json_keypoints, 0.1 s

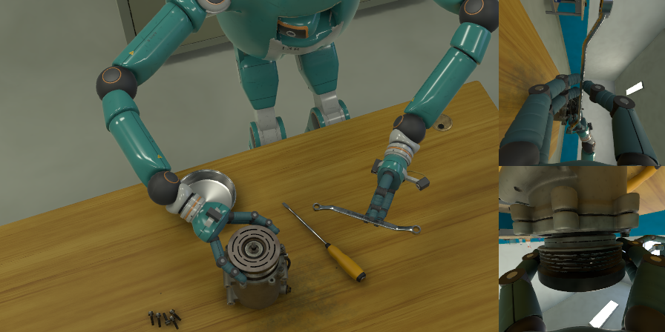R 730 -307 182, 69 64 -34, -68 73 0, 106, tips 0 -65 146, 12 57 147, -12 60 147. L 734 -50 207, 76 -64 -5, 5 -2 100, 1, tips 0 9 145, 12 -9 146, -12 -9 146. Camera 1522 -479 1729, -54 12 -83, 28 96 -4
{"right": {"points": [647.1, -383.6, 223.1, 772.8, -353.4, 182.2, 687.2, -260.7, 182.4], "thumb": [0.0, -64.8, 145.8], "index": [11.5, 56.7, 146.6], "middle": [-11.5, 60.4, 146.9]}, "left": {"points": [642.2, 27.3, 213.0, 734.2, -50.3, 217.3, 733.3, -49.8, 196.5], "thumb": [0.0, 9.0, 145.0], "index": [11.5, -8.8, 146.0], "middle": [-11.5, -9.0, 146.2]}}

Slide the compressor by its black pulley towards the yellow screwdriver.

{"right": {"points": [646.8, -383.8, 223.3, 759.3, -339.6, 182.3, 700.6, -275.6, 182.3], "thumb": [0.0, -34.9, 145.8], "index": [11.5, 38.4, 147.1], "middle": [-11.5, 39.1, 147.5]}, "left": {"points": [642.3, 27.1, 213.3, 734.4, -50.5, 217.2, 733.4, -50.0, 197.2], "thumb": [0.0, -3.1, 139.7], "index": [11.5, 2.1, 141.1], "middle": [-11.5, 2.9, 141.2]}}
